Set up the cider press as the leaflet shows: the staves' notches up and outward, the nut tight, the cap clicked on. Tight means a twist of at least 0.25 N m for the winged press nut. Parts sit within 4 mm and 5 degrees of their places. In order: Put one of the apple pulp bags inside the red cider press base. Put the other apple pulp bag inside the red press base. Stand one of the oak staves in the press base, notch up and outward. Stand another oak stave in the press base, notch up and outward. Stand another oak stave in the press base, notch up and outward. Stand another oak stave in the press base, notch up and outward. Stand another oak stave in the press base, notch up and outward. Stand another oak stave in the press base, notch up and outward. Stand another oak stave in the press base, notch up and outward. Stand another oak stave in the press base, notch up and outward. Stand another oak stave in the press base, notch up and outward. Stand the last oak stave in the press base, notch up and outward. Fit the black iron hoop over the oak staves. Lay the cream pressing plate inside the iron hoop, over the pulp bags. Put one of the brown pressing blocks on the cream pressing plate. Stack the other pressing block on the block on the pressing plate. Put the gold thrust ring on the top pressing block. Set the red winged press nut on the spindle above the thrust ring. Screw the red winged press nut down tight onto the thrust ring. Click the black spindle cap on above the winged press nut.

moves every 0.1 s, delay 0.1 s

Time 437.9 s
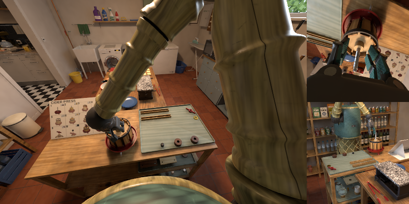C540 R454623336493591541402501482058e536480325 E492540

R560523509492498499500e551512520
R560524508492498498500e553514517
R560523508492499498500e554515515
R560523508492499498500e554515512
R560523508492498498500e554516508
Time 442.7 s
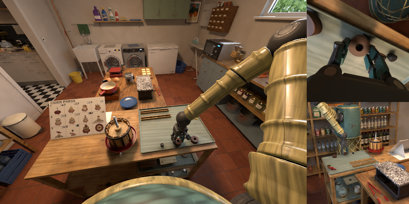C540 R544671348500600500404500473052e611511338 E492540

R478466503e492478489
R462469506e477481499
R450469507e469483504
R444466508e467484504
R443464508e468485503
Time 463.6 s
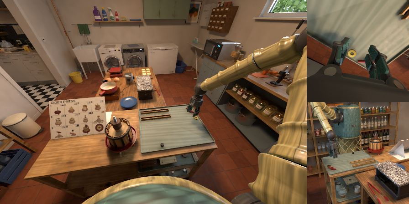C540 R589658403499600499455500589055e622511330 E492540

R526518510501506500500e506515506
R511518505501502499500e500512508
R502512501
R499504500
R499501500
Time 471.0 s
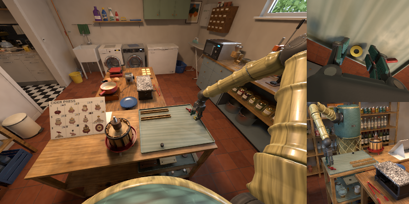C540 R596675406500600500460500592056e622523337 E492540

R499506499
hold
hold
R499500500500500500460
R499500500500500500460
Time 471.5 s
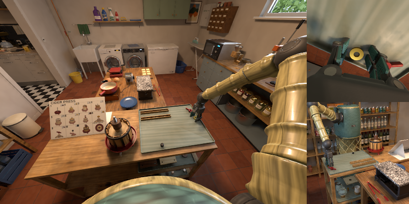C540 R596678406500600500460500592056e622524338 E492540

R500499500500500500460
R500499500500500500462
hold
hold
hold
hold
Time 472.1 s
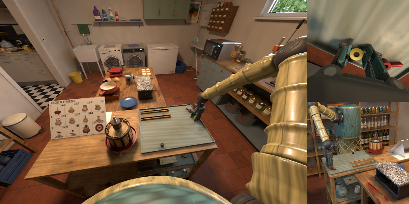C540 R596678406500600500460500592036e622524338 E492540

R499492499
R499483499
R497473499
R493467498500499500500e503481486
R479470493500498500500e495479490
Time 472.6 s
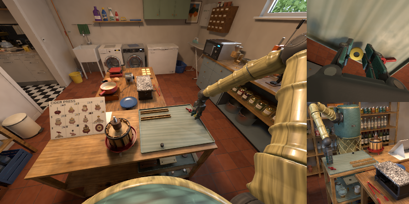C540 R594668405500600500460500592036e623517334 E492540

R462476487500497500500e482476497
R449477483500496499500e472473500
R441474481499496499500e468472500
R440473479499496500500e467473499
R440473479499496501500e467473497
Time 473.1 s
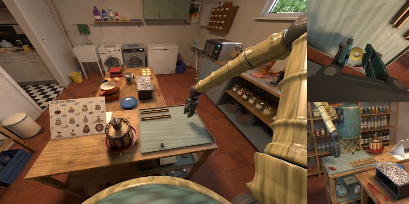C540 R568654396501600500454500589036e607502333 E492540

R441474479500497501500e468475496
R440474479499497500500e468477496
R440473480499496500500e468479495
R440474480499496501500e468480494
R440474480500496501500e468481494
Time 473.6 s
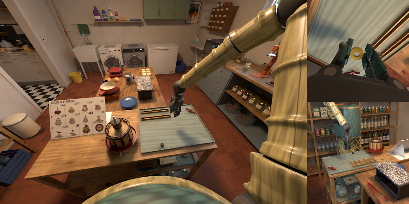C540 R535639385500600500448500585036e588488330 E492540

R440474480500496501500e469483494
R439473479499496501500e468484493
R440473480499496501500e469486492
R440474480500497501500e470488492
R440474480500497500500e470490493
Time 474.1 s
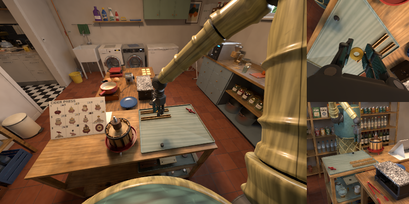C540 R503625374500600500442500581036e569479325 E492540

R440473480499496500500e470491493
R440474480499496501500e469491493
R440474480500496501500e469492492
R440473480500496501500e469494492
R440474480500496501500e469496493
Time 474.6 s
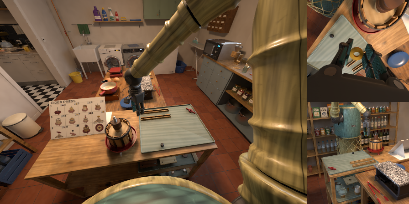C540 R470611362501600500436500577036e550474321 E492540

R442475481500497501500e469497493
R450478483499497501500e473498494
R461484487499497501500e479500496
R477497493e485503501
R490509497e490505504
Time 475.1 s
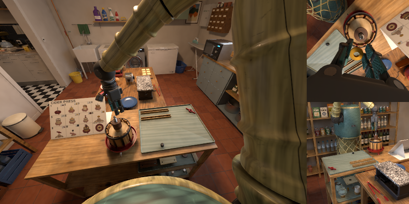C540 R447602354500600500432500573036e537474318 E492540

R497510499e494504504
R499505500e498502502
R500502500
R500502500
hold
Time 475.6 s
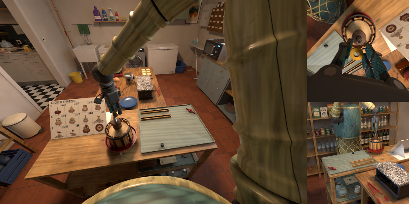C540 R446605354500600500432500573036e535475319 E492540

R500501500
hold
hold
hold
R495500495
R490502490
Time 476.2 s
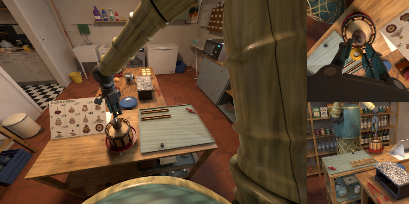C540 R445606354500600500432500573036e534475319 E492540

R487505487
R487507487499500500500
R492510492e491505504
R497512497e494506506
R500512500e495505505
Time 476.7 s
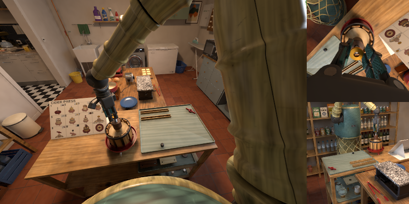C540 R440610349500600499432501573036e528476319 E492540

R500512500e495505504
R500514499e493506504
R500517500e491506504
R500514500e493505504
R500509499
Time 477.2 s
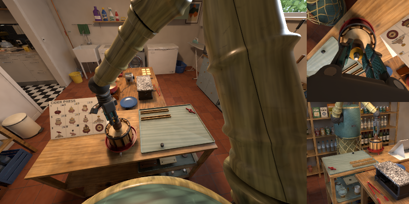C540 R440618349500600499432501573036e524479321 E492540

R500504499
hold
hold
R500501500500500500514
hold
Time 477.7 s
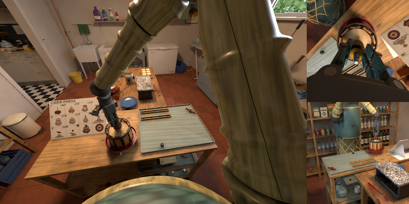C540 R440620348500600499432501573036e523480321 E492540

hold
hold
hold
hold
R500493500
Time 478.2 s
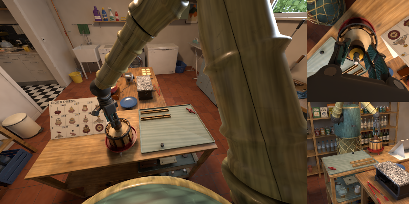C540 R440620348500600499432501573050e523480321 E492540

R500484500500499500500
R500470500500496500500
R502460500500492500500e524490495
R508459505500489500500e532492499
R517467511500486500500e536497504
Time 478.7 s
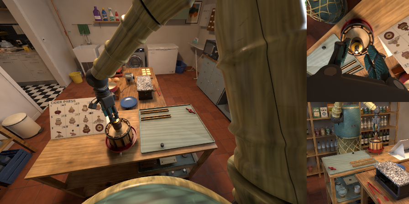C540 R441603349500600499424500566050e534475319 E492540

R531488520500485499500e539504513
R543510526500485499500e540511519
R549521530500485500500e541515521
R550522531500486500473e542517520
R550522530500486500500e542518519
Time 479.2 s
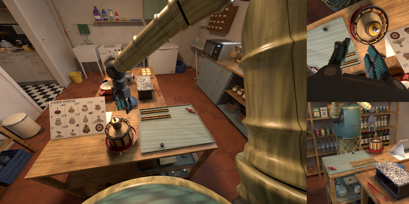C540 R464606363500600499409500542050e557481328 E492540

R550522530500486499500e541519517
R550523530501486499500e541521515
R549522530501486499500e541522513
R550522530501486499500e540522511
R550522531501485500500e540523510
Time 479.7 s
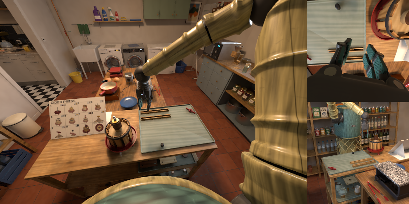C540 R491619380500600499401500515025e580493336 E492540

R550522531500485500500e539524508
R550522531500486499500e538525506
R549522530501486499500e536525504
R550522530501486499500e535525503
R550521530501486500500e534526502
